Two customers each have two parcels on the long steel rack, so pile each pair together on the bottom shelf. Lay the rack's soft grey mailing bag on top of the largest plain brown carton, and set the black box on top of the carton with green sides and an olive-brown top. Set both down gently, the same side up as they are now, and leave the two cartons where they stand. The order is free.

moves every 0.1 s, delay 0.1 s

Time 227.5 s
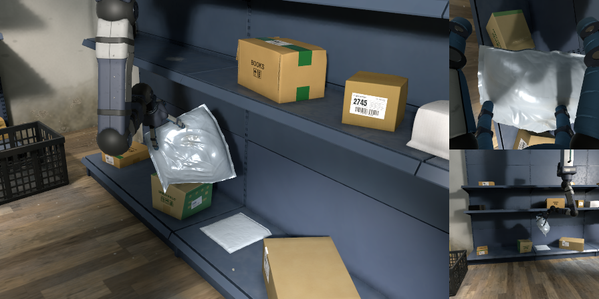C522 R441644664511567573599501484150t500414647i586500646m500586647r414500647e425615553

B500507500
Rm504503498 B499508500
B499509500
B499510500
B499510500
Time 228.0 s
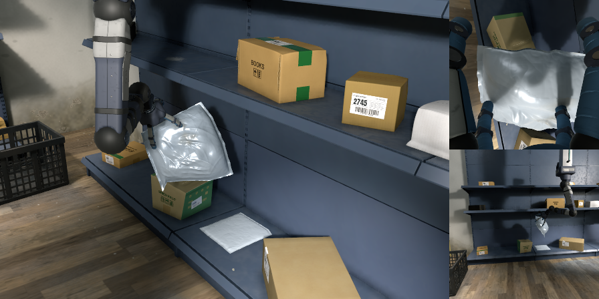C522 R438644667511567573599501484150t500414647i586500646m500585647r414500647e423615556

B500510500
Rm504503499 B500510501
B499510501
B499509500
B499508499
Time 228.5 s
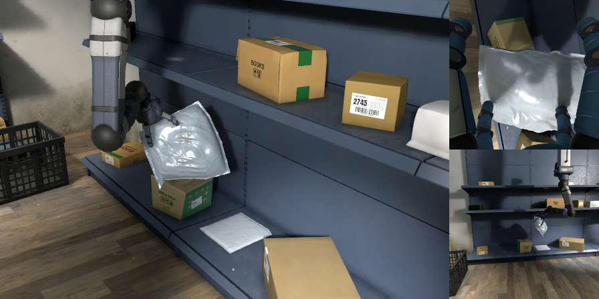C522 R435644672511567573599501484150t500414647i586500646m500586646r414500647e419615561

Rr501500500 B500506500
B500505500
B500504500
hold
hold
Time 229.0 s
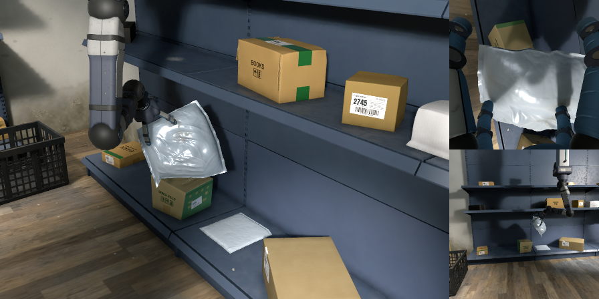C522 R433644674511567573599501484150t500414647i586500646m500586647r415500647e417615563

Rr500501500 B500501500
B499503500
Rr499501500 B499504500
Rm505502499 B500505500
B500507500
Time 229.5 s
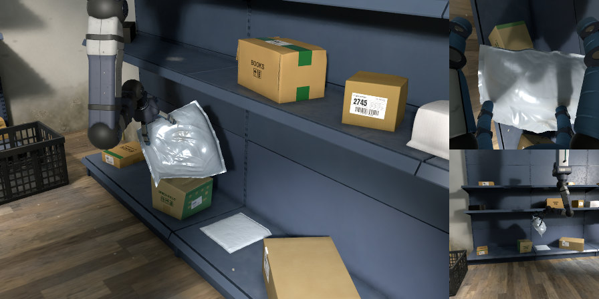C522 R432644675511567573599501484150t500414647i586500646m500586647r414500646e416615564

B499508500
B499509500
B499510500
Rr501500500 B500510500
B500510500
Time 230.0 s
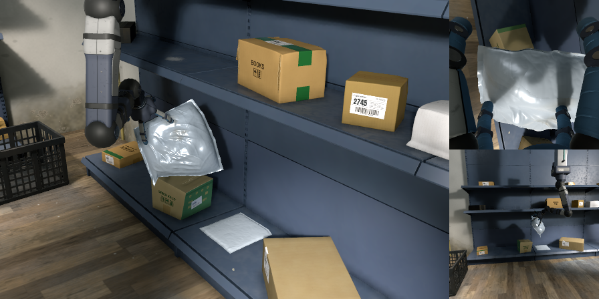C522 R429644678511567573599501484150t500414647i586500646m500586647r413500646e414615568

B499510500
Rm504502499 B499509500
B499509500
B499508500
B499507500
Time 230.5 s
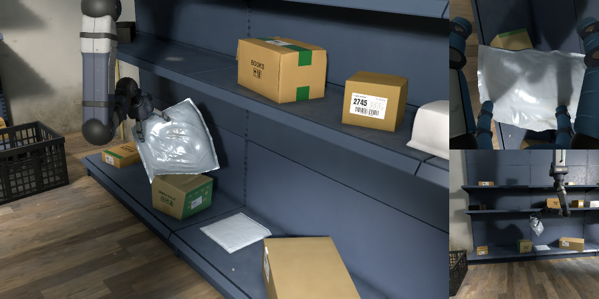C522 R426644683511567573599501484150t500414647i586500646m500586647r414500646e410615572

B500506500
Rm503503499 B500505500
hold
Rr500501501 B500501500
hold
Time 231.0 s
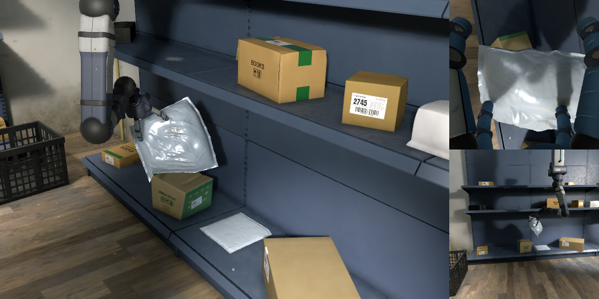C522 R424644685511567573599501484150t500414647i586500646m500586647r414500646e408615574

Rr500501501 B500501500
hold
Rr500501500 B500502500
hold
B500502500
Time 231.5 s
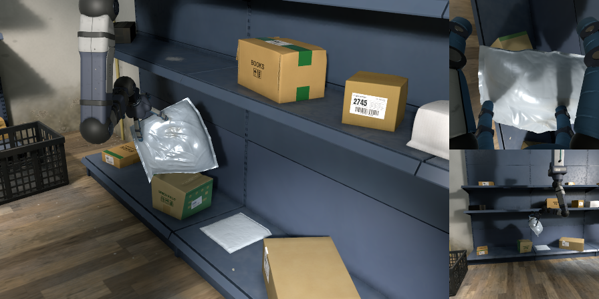C522 R424644685511567573599501484150t500414647i586500646m500586647r414500647e408615575

B500503500
Rm504502499 B499504500
Rr501500499 B499504500
B500504500
Rm505502498 B500504500
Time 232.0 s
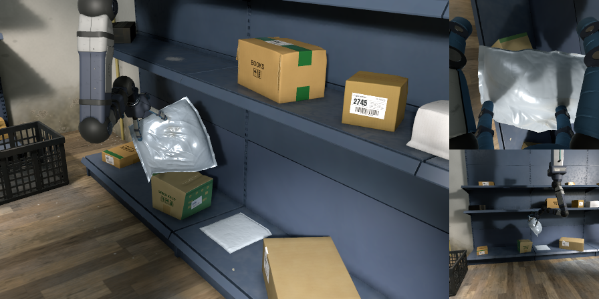C522 R423644687511567573599501484150t500414647i586500646m500586647r414500647e407615576

B500504500
B499505500
Rr500501500 B499506500
Rm504503499 B500506500
B500507500
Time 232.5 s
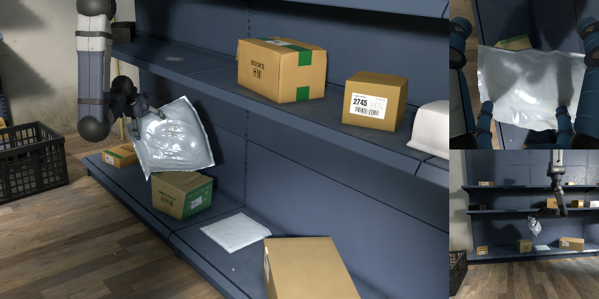C522 R421644689511567573599501484150t500414647i586500646m500585646r414500646e405615578

B499507500
Rr499501501 B499507501
B500508501
B500508500
B499509499
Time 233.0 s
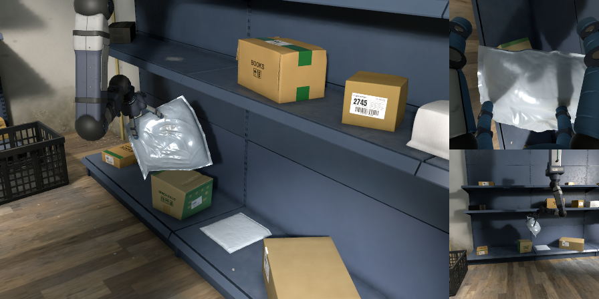C522 R418644692511567573599501484150t500414647i586500646m500586646r413500646e403615581

Rr501500500 B499509500
Rm503503500r501500500 B499509500
B499510500
B499510500
B500510500
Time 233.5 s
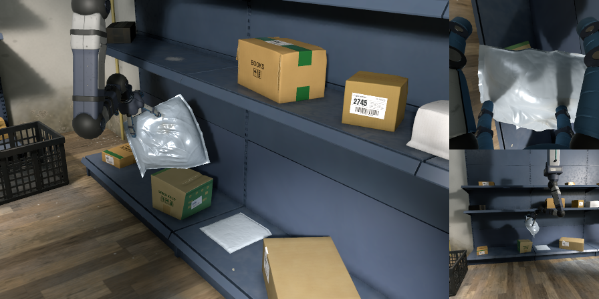C522 R416644696511567573599501484150t500414647i586500646m500587647r414500647e400615585

Rm504502499 B500511500
B499511500
B499512500
Rm504502498 B499512500
B499512500
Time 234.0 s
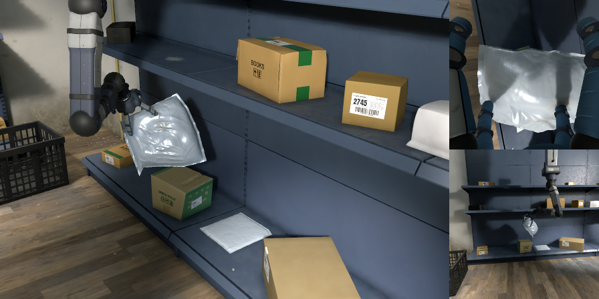C522 R412644701511567573599501484150t500414647i586500646m500586647r414500647e396615590

B499512500
Rr501501500 B499513500
B499513500
B499513500
B499514500
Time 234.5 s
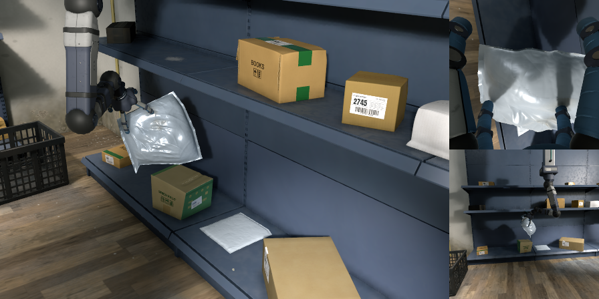C522 R407644706511567573599501484150t500414647i586500646m500586646r414500647e392615595

B499514500
B499514501
Rm505503499r500501500 B499515501
B499515500
B499515500
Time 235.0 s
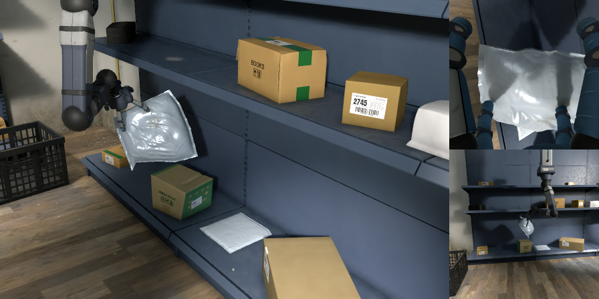C522 R402644712511567573599501485150t500414647i586500646m500586646r414500647e387615601

B499515500
Rm504502499 B499515500
B499516500
Rr499501500 B499516500
Rm504502499 B498516500
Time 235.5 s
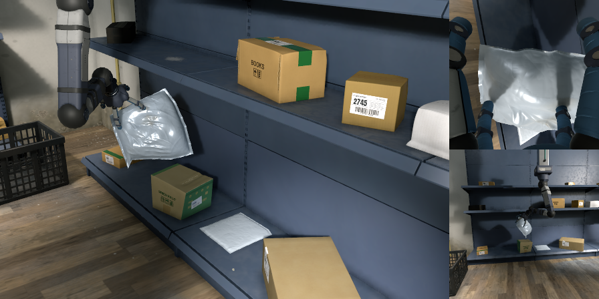C522 R397644719511567573599501485150t500414647i586500646m500586646r414500647e382615608

B498516500
Rm504502499 B499517500
Rr501500500 B499517500
Rm504502499 B499517500
B499516500
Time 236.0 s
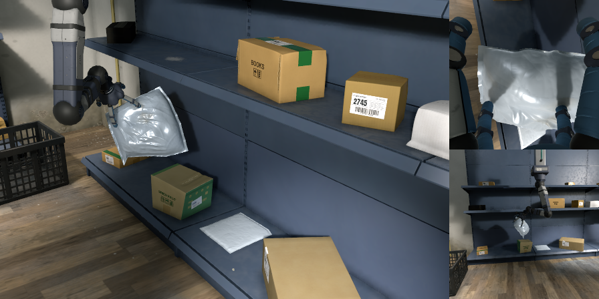C522 R391644726511567573599501485150t500414647i586500646m500586647r413500647e376615615

B499517500
B499517500
B498517500
B498517500
B499518500
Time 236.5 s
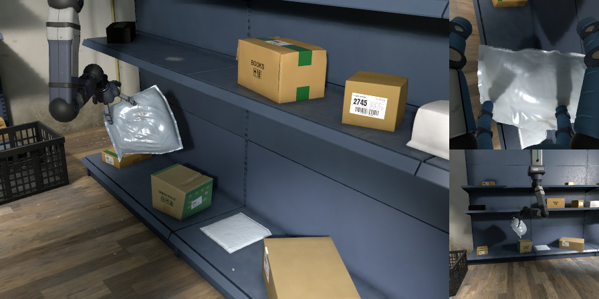C522 R385644734511567573599501485150t500414647i586500646m500586647r414500646e370615622

B499518500
B499517500
B499517500
B499518500
B498518500
